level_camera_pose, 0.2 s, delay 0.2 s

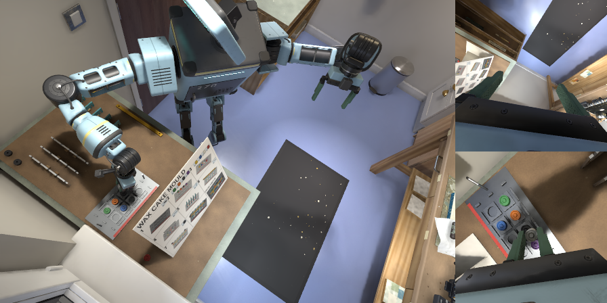R -264 1046 273, -27 94 -19, -54 1 84, 24. L 515 695 544, -6 94 -33, 98 0 -20, 110. Base. Camera 1974, 16 90 40, 98 -18 0
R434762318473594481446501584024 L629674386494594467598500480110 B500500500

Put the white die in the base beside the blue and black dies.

R444768308473593475433500574014
